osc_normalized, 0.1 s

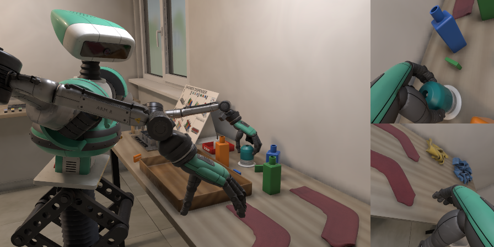R 383 -460 196, 0 0 -100, 100 0 0, 96, tips 15 -12 123, 21 106 124, 4 106 125, -13 107 122, -28 104 102. L 644 279 64, 1 1 -100, -89 46 0, 51, tips 15 -13 124, 24 -77 125, 6 -80 125, -10 -43 56, -22 -42 51. Base. Camera 292 -1121 556, 6 97 -25, 100 -6 -2

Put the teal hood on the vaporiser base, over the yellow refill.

[0.000, 0.000, 0.000, 0.000, 0.000, 0.000, -1.00, 0.000, 0.000, 0.000, 0.000, 0.000, 0.000, 0.000, 0.000, 0.000, 0.000, 0.000, 0.000, 0.000, 0.000, 0.000, -0.002, 0.004, 0.002, 0.005, -0.001, -0.277, 0.24, 0.000, 0.000, 0.000, 0.000, 0.000, 0.000, 0.000, 0.000, 0.000, 0.000, 0.000, 0.000, 0.000, 0.000, 0.000, 0.000, 0.000, 0.000]
